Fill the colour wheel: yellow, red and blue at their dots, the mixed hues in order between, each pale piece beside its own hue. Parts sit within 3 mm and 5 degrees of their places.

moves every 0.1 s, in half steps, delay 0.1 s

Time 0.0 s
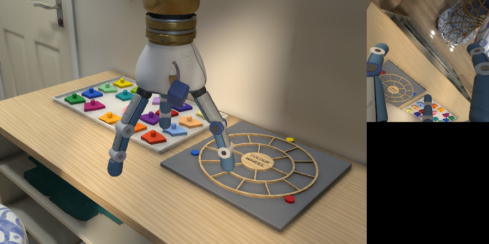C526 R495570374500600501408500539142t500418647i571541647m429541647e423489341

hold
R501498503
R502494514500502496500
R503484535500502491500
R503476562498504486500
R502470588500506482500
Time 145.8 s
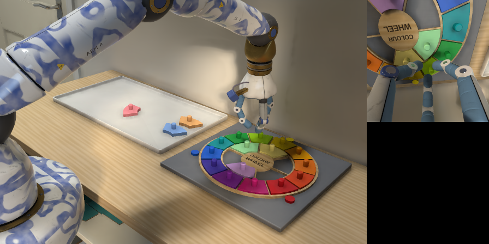C526 R544617490506599508482493598021t500481646i516509646m484509646e483529434

R400500587493504505500
R397500588493504505500
R397500588495502506500
R401502583496502505500
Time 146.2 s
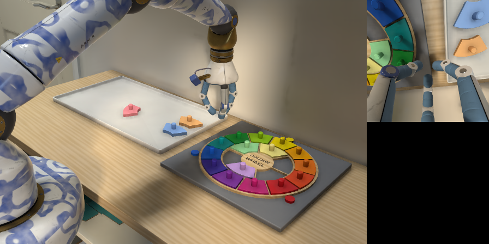C526 R522617509503600503485497599022t500481646i516509646m484509646e473528446

R418516571496502505500
R434528557496502503500
R461530534
R482522514499500502500
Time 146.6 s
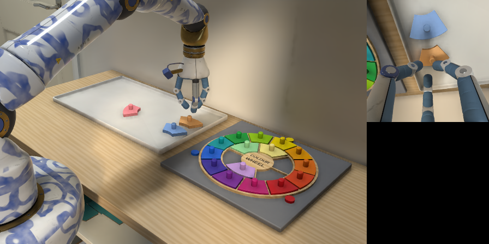C526 R505621524501600500486500599022t500481646i516509646m484509646e466533456

R496512503
hold
hold
hold
R501506498
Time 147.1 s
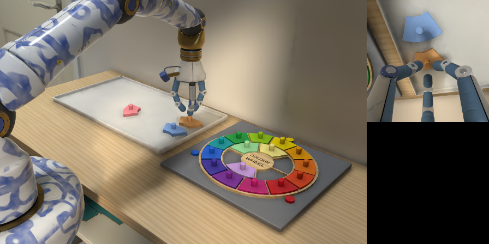C526 R504623524500600499486501599022t500481646i516509646m484509646e465536458

R501514498
R500522500
R500526500
R500522500
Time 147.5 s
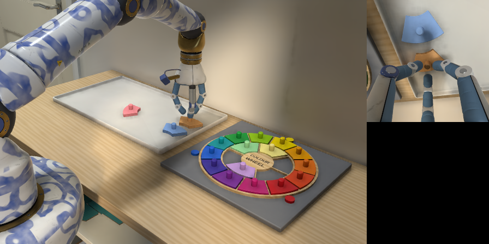C526 R504626524500600499486501599022t500481646i516509646m484509646e466537458

R500512500t500502500i499499500m501499500
Rt500505500i497498500m503498500
hold
Rt500504500i496498500m504498500
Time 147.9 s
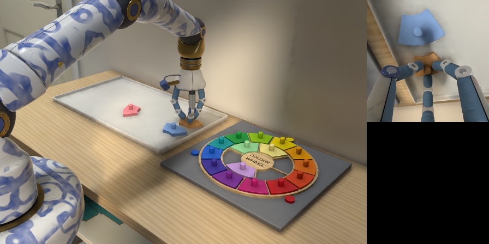C526 R504629524500600499486501599019t500483646i515509646m485509646e466538459

Rt500501500i499500500m501500500
Rt500506497i492496496m508496496
Rt500512494i486492492m515491492
Rt500510495i488493493m512492493
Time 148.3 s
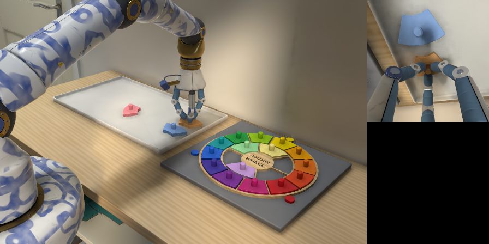C526 R504629524500600499486501599012t500487646i512507646m488508646e466538459

Rt500511495i487493493m513492493
R500490500t500510495i488493493
R501476498
R506454492500504500500
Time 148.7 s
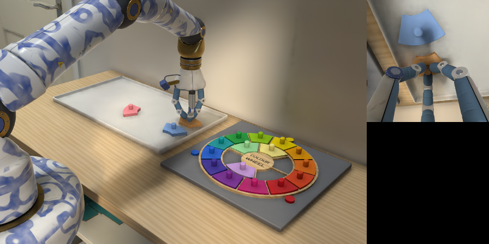C526 R504629524500600499486501599009t500488646i510506645m489507646e466538458

R518438482501510498500
R537448460503522499500
R558468437503536499500
R577484420501544498500
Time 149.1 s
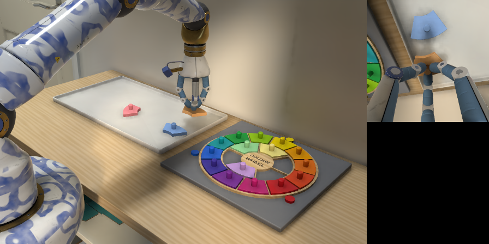C526 R509618520501600500495500600009t500488646i510506645m489507646e466531454

R586494411502550496500
R587498409502552496500
R588500407502552496500
R588500407500552496500
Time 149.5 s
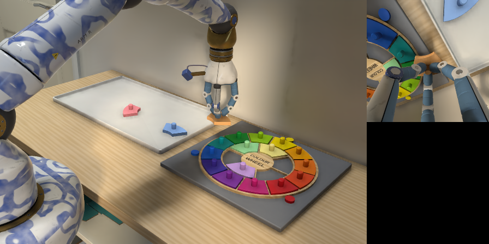C526 R527616501503600501531498595009t500488646i510506645m489507646e472526445

R590500408500552496500
R587498409500552496500m513492492
R587498409499550493500i487492492m514492491
R578502418498546495500t500511494
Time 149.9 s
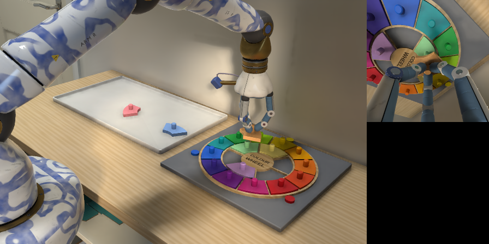C526 R546616481506600500565496576009t500488646i510506645m489507646e479527438

R568508429500540496500
R546520451500526496500
R526532475499514497500
R509532491498506499500
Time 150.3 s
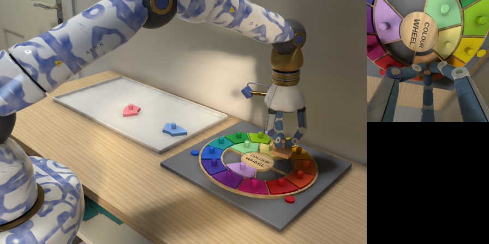C526 R561618466508600498584494554008t500488645i510506645m489507645e485532433

R504524497
hold
hold
hold
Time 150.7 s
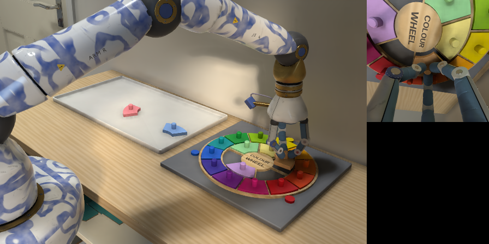C526 R562623465508600497585494552008t500488645i510506645m489507645e487535434

R499506502
R499514502500498500500
R496514503i486492492m514491491
R495512502499498502500t500509496i489494494m511493494
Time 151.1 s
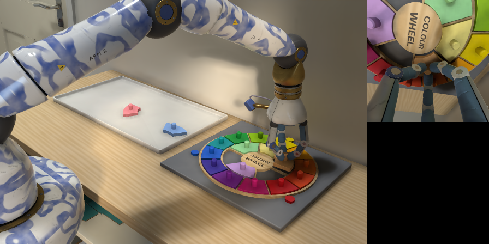C526 R562625465509600497585494553008t500488645i510506645m489507645e487536434

R500510500502498510500t500503499i496498498m504498498
R505510498503500517500t500499500i501500500m500501500
R505508498503500513500t500499500i501501500m499501500
R500504500502500505500t500498500i502501500m499501500
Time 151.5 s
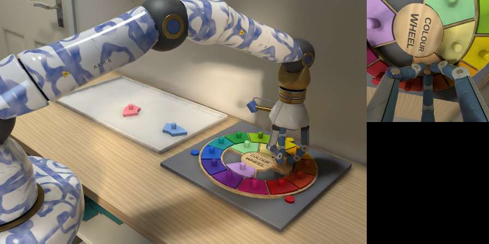C526 R562627465501600498585500553011t500487646i512507646m488508646e490542433

R500500500501500503500t500498500i502501500m498501500
Rt500497500i502501500m498501500
hold
R498500499t500498500i502501500m498500500
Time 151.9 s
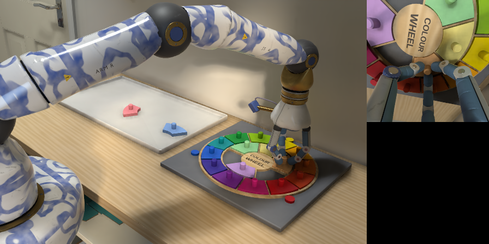C526 R562628465499600499585502553016t500484646i513508646m486509646e491544433

Rt500498500m498500500
Ri502501501
R500498500
R500488500m499501501
R497474501t500499500
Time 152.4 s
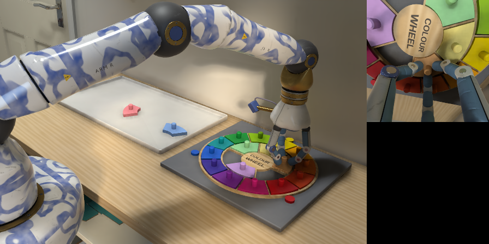C526 R562628465499600499585501553020t500482646i516509646m484509646e491544432

R490456506500502500500
R477446515i501500500
R447460534500504500500
R421480552500506500500
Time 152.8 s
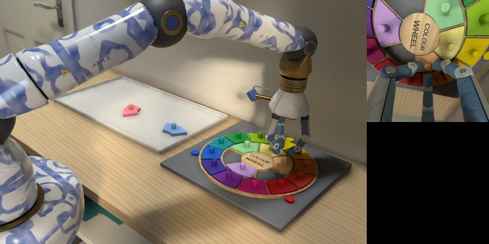C526 R559619467499600499585501553022t500481646i516509646m483510647e488538433

R403492566500506500500
R393498572500506500500
R390500575500506500500
R390500575502508501500
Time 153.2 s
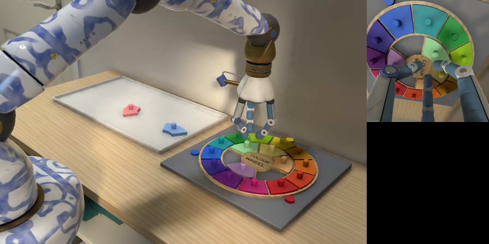C526 R540617480500600499587501549022t500481646i517509646m483510647e476525439

R390500575502508501500
R390498575500508500500
R390498575500508500500
R393502572502506501500
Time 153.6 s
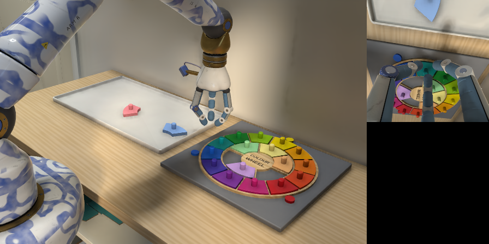C526 R515617497500600499590500543022t500481646i517509646m483510647e463518446

R410516561502506501500
R431528546
R457528528500502500500
R483520512
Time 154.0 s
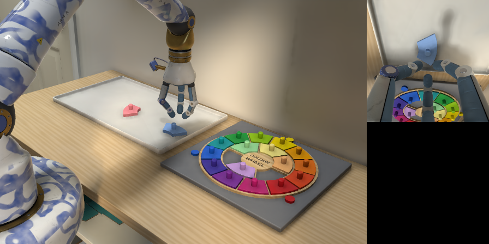C526 R496620510500600500592500539022t500481646i517509646m483510647e453518452

R496512503
hold
hold
hold
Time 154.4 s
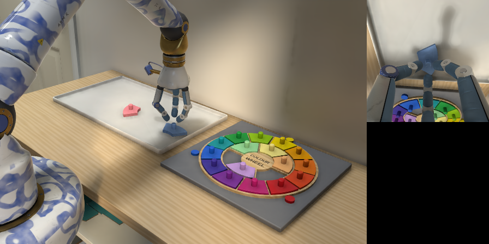C526 R493623512500600500592500539022t500481646i517509646m483510647e453519454

R502506501
R502514501
R502522501
R500526500
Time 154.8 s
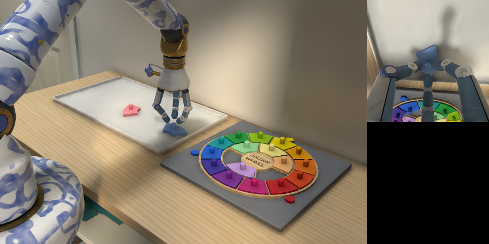C526 R493625512500600500592500539022t500481646i517509646m483510647e453520455

R500520500
R500512500t500502500i498499500m503498499
Rt500504500i496498500m505497499
Ri496498500m505497500
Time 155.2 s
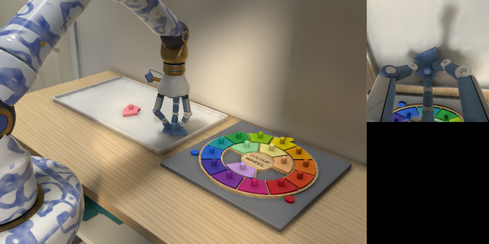C526 R493629512500600500592500539020t500482646i516509647m485509647e454522456

Rt500504500i496498500
Rt500502500i496498499m503498499
Rt500509496i488493493m511493493
Rt500509495i488493492m512493492
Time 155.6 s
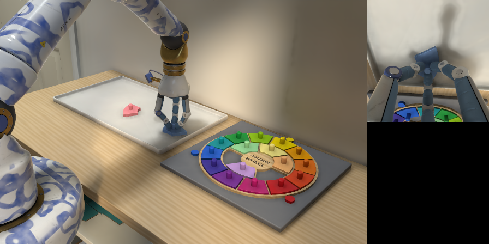C526 R493629512500600500592500539012t500486646i512507646m488507647e454522456

R500488500t500510495i488494493m512493493
R501474498i489494493m512493493
R506452492500490500500t500511495i487493493m513492492
R515438483500476500500
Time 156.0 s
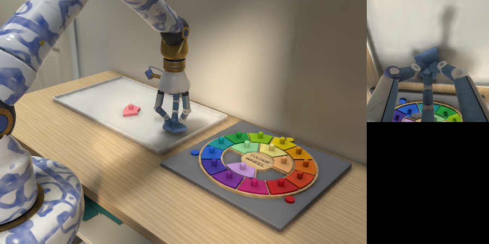C526 R494625511500600500592500540009t500487645i510506645m490506645e453521455

R532448467502450501500t500511494i487492492m514492491
R548472448503424499500t500512494i486491491m515491491
R560490436504406500500t500513493i484491490m516490490
R566496430504396502500i483490489m517490489
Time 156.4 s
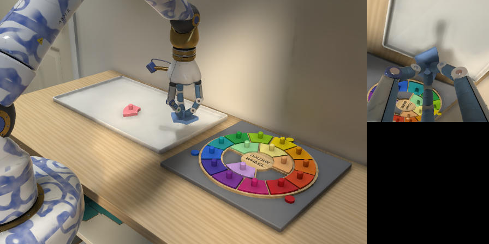C526 R502616503501600502566498575008t500487645i510506645m490506645e457514447

R568498429504392502500m516490490
R567500428504392502500i484490490
R567500428503392504500
R567500431505394504500
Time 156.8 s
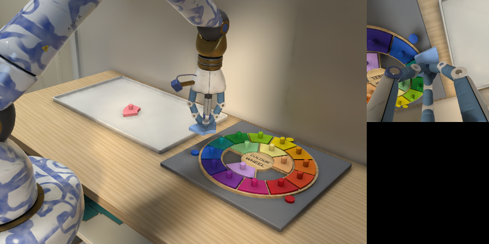C526 R516616488497600505492495600008t500487645i510506645m490506645e469513433

R563502435505400504500i485491490m515490490
R556504441503412504500
R538520459501438503500
R522534477499464502500
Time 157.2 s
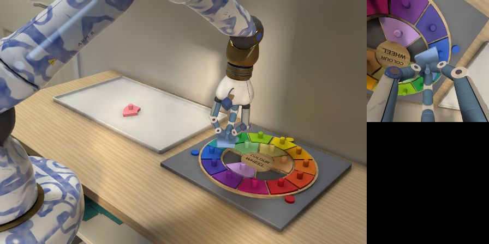C526 R529617474491600504430491571008t500487645i510506645m490506645e480518422

R509534491500482500500
R504524497
R500512500
Ri486491491m514491491
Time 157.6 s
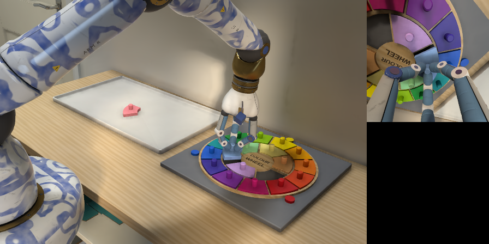C526 R531623472491600503422491562008t500487645i510506645m490506645e484522421

hold
hold
R500504500499502497500
R500508500497502496500
R503508499497502496500
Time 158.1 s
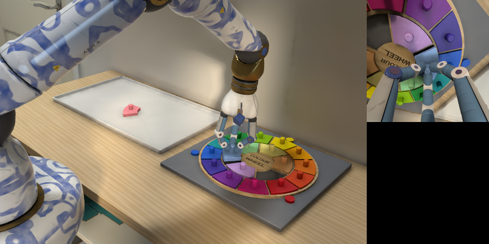C526 R531624472492600502423492563008t500487645i510506645m490506645e484522422

R504510497499502497500t500510495i489493494m511493494
R500510500498500490500t500503498i496498498m504497498
R495508502497500483500t500499500i501500500m499500500
R495506502497500487500t500499500i501500500m499500500
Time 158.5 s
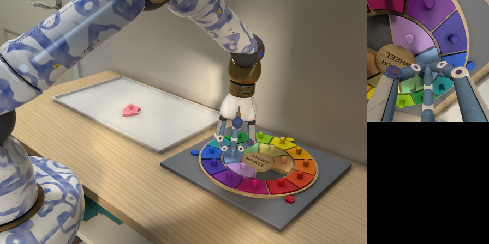C526 R531626472497600501423498564010t500486646i511506646m489506646e483522423

R498502499499500493500t500499500i501501500m499501500
R500502500499500497500t500498500i502501500m498501500
Rt500497499i502501499m498501499
hold
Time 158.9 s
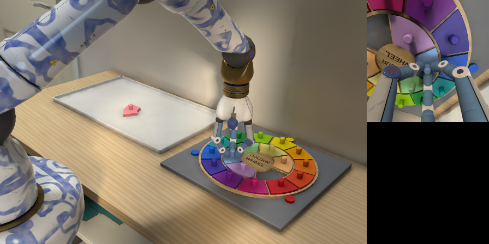C526 R531627472502600500423502564014t500484646i513507646m487507646e481520424

Rt500499500i502501500m498501500
R500498500t500499501i503502501m498501501
R500490500m498501501
R500478500t500499501m498501501
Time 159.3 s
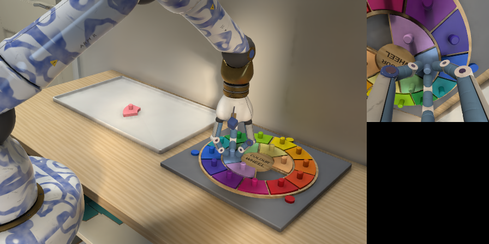C526 R531627472502600499423502564019t500482646i515508646m485508646e481520424

R496460505500504500500i501501501
R484450514500510500500
R463460535500524500500
R444478555500538500500
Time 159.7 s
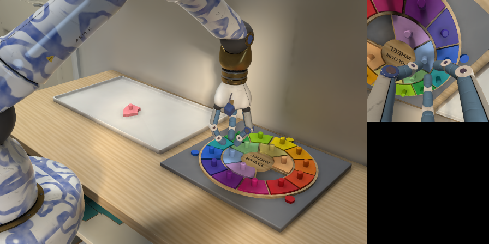C526 R528618475502600500427502568022t500481647i516510647m484509646e478516424

R429492572500550500500
R417498584500558500500
R411500586502560501500
R411500586502560501500
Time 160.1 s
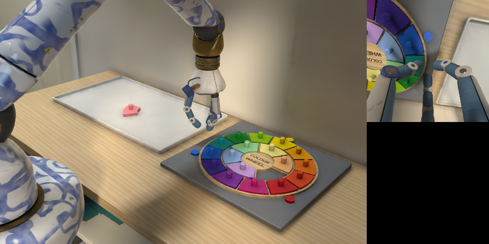C526 R512617491502600499458502591022t500481647i517510647m484509646e470514433

R410500587502560501500
R412500588502562501500
R413500587502562501500
R411500586502560501500
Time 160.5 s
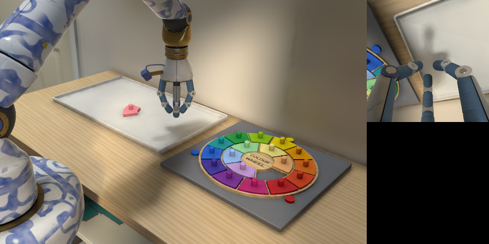C526 R493617510500600499503501600022t500481647i517510647m484509646e459515445

R410500587503560499500
R412500588501562498500
R414500585503560499500
R416504581503558499500
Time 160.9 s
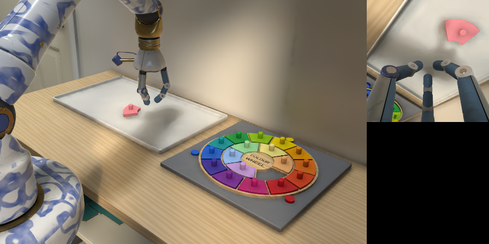C526 R473617529500600499547501588022t500481647i517510647m484509646e448521458

R432516567502548501500
R449530550502534501500
R472528529503520499500
R488520512503508499500
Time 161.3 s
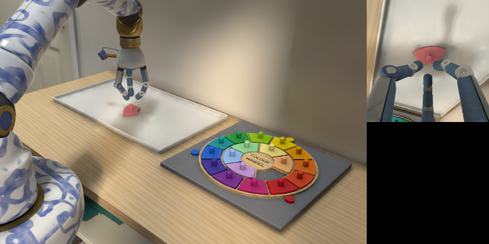C526 R460621542500600499572501570022t500481647i517510647m484509646e440531467

R499510502502502501500
hold
R501498498500500500500
hold
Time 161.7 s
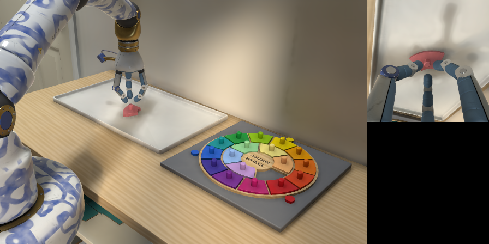C526 R459623543500600500573500568022t500481647i517510647m484509646e439533468

R500500500
R500508500
R500514500
R500520500
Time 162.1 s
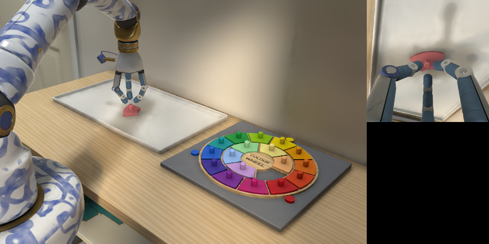C526 R459624542500600500573500568022t500481647i517510647m484509646e439533469

R500524500
R500522500
R500514500t500503500i497498500m502499500
Rt500505500i495497500m504498500
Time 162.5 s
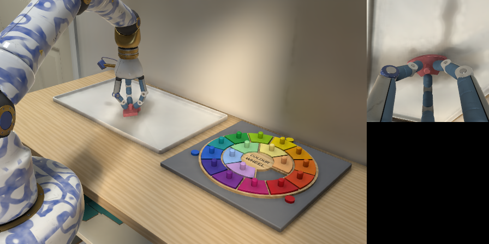C526 R459629542500600500573500568022t500481647i516510647m484509646e439535470

Rt500505500
Rt500501500i499499500m501500500
R501500498t500506497i492495496m508495496
Rt500511495i486492492m514492492
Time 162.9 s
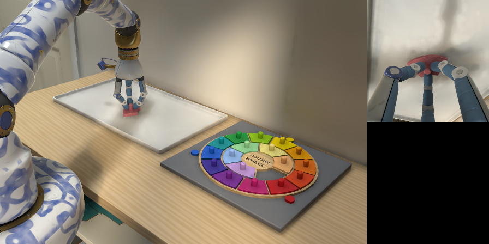C526 R459629542500600500573500568013t500486647i512507647m487508647e439536470

R500498500t500507497i491495496m508495496
R500488500t500507497i491495495m509495495
R501476498t500508496i490495494m510494494
R508454493500496500500
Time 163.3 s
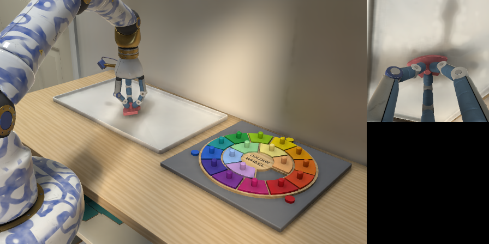C526 R459628542500600500573500568009t500487646i510506646m489507646e439535469

R519438480500488500500
R541448458499474502500
R564468438498460504500
R583486422498448504500t500509495i488493493m512493493
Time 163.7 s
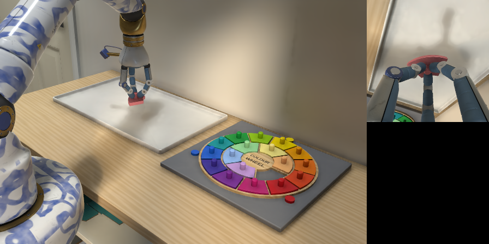C526 R465617536500600500563500578009t500488646i510506646m489507646e442527464

R590496413498442504500t500511495i487493492m513492492
R594498408498442504500i486492492m514491492
R594500408498442504500
R593500410496440503500
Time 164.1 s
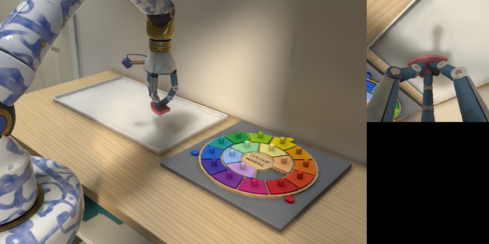C526 R485616517498600499525501597008t500488646i510506646m489507646e453518453

R593498410496440503500i487493492m513492492
R591500409496440503500t500509495i488494493m512492493
R594500408496440503500i489494494m511493494
R594498408496440503500t500508496i490494494
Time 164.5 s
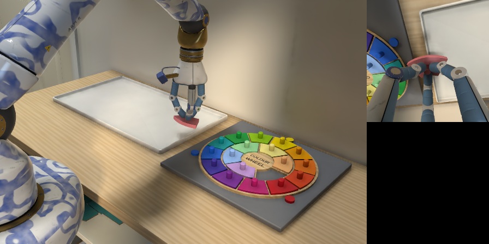C526 R505616497497600497480503598008t500488646i510506646m489507646e465516441

R593500410496440503500
R593500410496440500500
R592500412496440500500i490495494
R591498409496440500500
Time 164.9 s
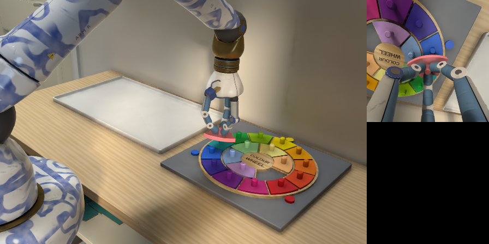C526 R526616477498600493439504579009t500488646i510506646m489507646e475517431

R591500411497442501500
R585502417498446499500
R574504427496452498500
R550520449496466498500
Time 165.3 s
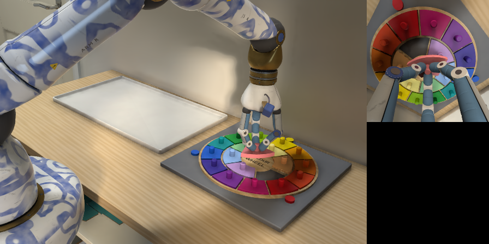C526 R545616459501600491412505548009t500488646i510506646m489507646e484521420

R528534474498482499500
R513532491
R503524499501498498500
R497512501
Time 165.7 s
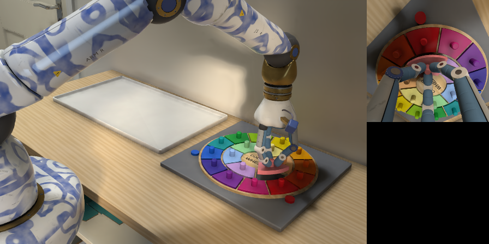C526 R551622453502600490407506536009t500488646i510506646m489507646e488526417

hold
hold
hold
R500504500
R502508501503502499500
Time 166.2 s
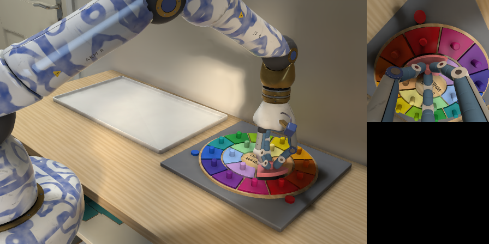C526 R551624453503600491407506536009t500488646i510506646m489507646e488526417

R500510504
R497508505504502500500t500506497i492496496m508495495
R499510502510500503500t500502499i497499499m503498499
R502510496515500505500t500499500i501500500m499500500
